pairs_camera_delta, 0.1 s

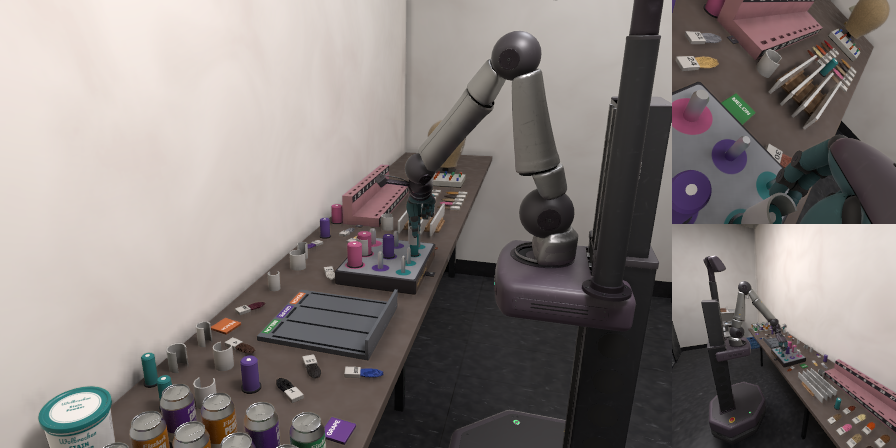R 223 17 1535, 5 94 34, 15 -34 93, 25, tips 15 27 124, 24 67 125, 7 66 125, -10 43 56, -22 41 51. Base. Camera 642, -3 -94 -33

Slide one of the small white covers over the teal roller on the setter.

position x=+1 y=+22 z=+8 rotation rx=-0.1 ry=+0.0 rz=+0.1 grip=-15 thumb thumb_x=+2 thumb_y=+16 thumb_z=-4 index index_x=-2 index_y=-10 index_z=-3 middle middle_x=-1 middle_y=-7 middle_z=-3 ring ring_x=+0 ring_y=+0 ring_z=+0 little little_x=+0 little_y=+0 little_z=+0 | base forward=+0 left=+0 turn_left=+0.0
